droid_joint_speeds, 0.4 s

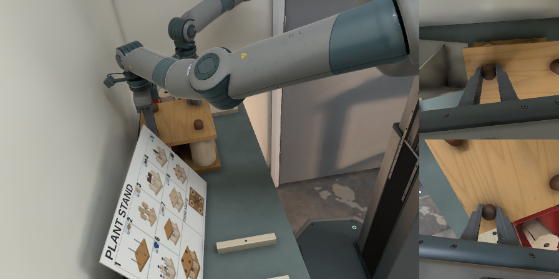R joints 62 49 -79 103 69 -83 -12, 571 -292 175, 0 0 -100, 91 -41 0, 28. L joints 66 -13 -68 40 54 -88 61, 696 -126 176, 0 0 -100, 21 -98 0, 28. Torso joints 912. Base. Camera 434 669 768, 8 -77 -63, -99 -1 -12

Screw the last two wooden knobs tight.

[-0.16, -0.03, 0.24, 0.00, -0.09, -0.13, 2.02, 1.00, 0.05, 0.00, -0.14, -0.03, 0.15, 0.06, -2.06, 1.00, 0.000, 0.000, 0.000, 0.000]
